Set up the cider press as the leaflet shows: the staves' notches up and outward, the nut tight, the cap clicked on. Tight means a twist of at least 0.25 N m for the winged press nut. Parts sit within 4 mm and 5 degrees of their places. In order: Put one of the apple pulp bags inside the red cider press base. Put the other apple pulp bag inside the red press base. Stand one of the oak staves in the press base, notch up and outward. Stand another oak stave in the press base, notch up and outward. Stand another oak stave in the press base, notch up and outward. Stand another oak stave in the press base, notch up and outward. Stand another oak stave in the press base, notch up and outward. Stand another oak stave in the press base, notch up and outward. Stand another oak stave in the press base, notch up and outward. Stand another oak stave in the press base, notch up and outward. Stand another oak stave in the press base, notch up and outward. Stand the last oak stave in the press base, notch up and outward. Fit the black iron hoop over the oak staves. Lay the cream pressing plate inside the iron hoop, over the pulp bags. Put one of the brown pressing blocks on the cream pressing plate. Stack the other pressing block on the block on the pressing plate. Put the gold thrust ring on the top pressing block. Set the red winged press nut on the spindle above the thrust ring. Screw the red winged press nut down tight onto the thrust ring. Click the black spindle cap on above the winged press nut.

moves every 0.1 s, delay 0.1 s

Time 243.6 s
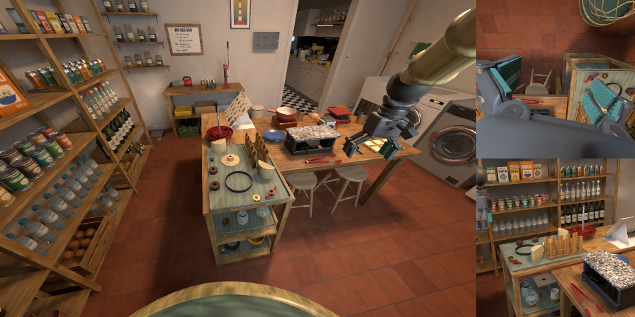C539 R612584359500600500401500510112e570456271 E506539

hold
E491501
E470503
E450505
E445505
E460504
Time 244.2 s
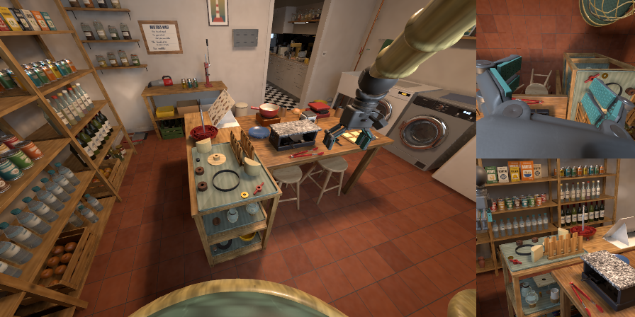C540 R588584376500600500400500494112e562455282 E496540

hold
hold
hold
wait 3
R500499500
R500494500e500495500
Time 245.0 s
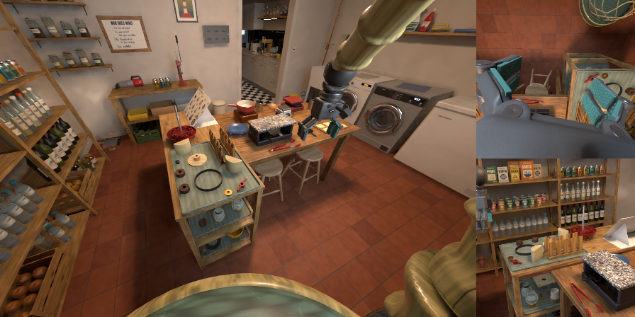C540 R577583382500600500401500486112e558455287 E492540

R499487500e500487500
R499481499e500481500
R499481499e500481501
R500487500e500486501
hold
